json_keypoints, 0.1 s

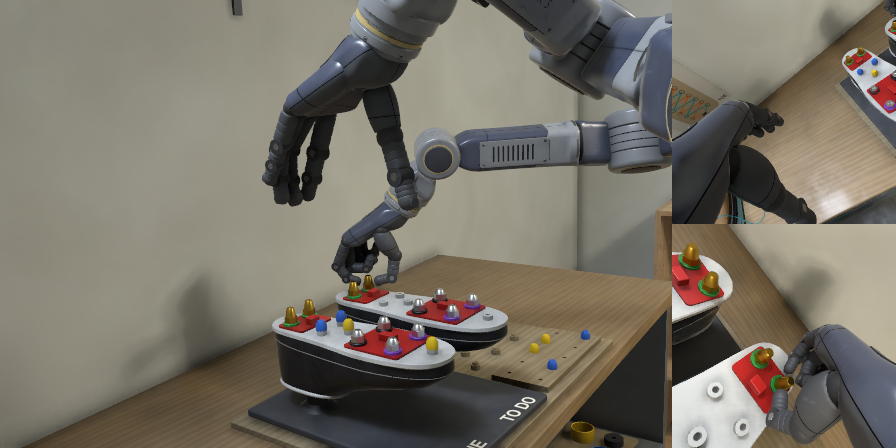R 666 -98 153, 0 -1 -100, 92 40 0, 10, tips 18 29 107, 18 65 108, 6 43 74, -10 40 66, -22 39 60. L 392 266 380, 0 0 -100, -100 0 0, 96, tips 15 12 123, 21 -106 124, 4 -106 125, -13 -107 122, -28 -104 102. Base. Camera 2 747 482, 64 -74 -20, -77 -64 -6
{"right": {"points": [665.6, -97.1, 273.4, 651.8, -103.8, 153.4, 679.3, -91.8, 153.3], "thumb": [17.9, 29.0, 106.5], "index": [17.7, 64.8, 107.7], "middle": [6.5, 43.2, 73.8], "ring": [-9.9, 40.3, 66.2], "little": [-21.7, 39.3, 59.5]}, "left": {"points": [392.8, 265.8, 500.3, 334.5, 266.0, 380.4, 450.5, 266.0, 380.2], "thumb": [15.1, 12.0, 123.1], "index": [21.1, -105.7, 124.2], "middle": [4.0, -106.2, 125.3], "ring": [-12.5, -106.9, 121.5], "little": [-28.1, -104.4, 102.2]}, "base": [0.0, 0.0, 0.000]}

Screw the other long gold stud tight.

{"right": {"points": [666.8, -97.4, 271.4, 655.0, -108.2, 151.5, 678.6, -87.8, 151.3], "thumb": [18.7, 28.7, 106.0], "index": [17.7, 65.7, 107.7], "middle": [6.5, 43.8, 73.2], "little": [-21.5, 39.3, 59.6]}, "left": {"points": [392.8, 266.0, 500.3, 334.6, 266.2, 380.4, 450.6, 266.2, 380.2]}}
